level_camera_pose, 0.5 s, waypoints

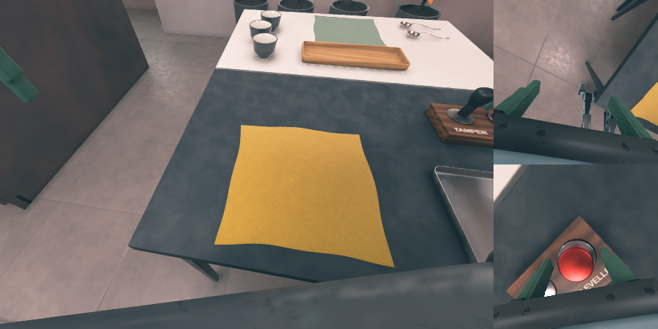R 637 305 374, 13 98 17, 75 1 -66, 76. L -339 144 213, 0 100 0, 99 0 11, 110. Base. Camera 362, 0 81 58, 100 0 0
R659576343513598517575501434076 L415536303500600500599500511110 B500500500

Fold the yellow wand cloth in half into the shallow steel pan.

R656560342513598516573501432073 L433545304500600500592500539091
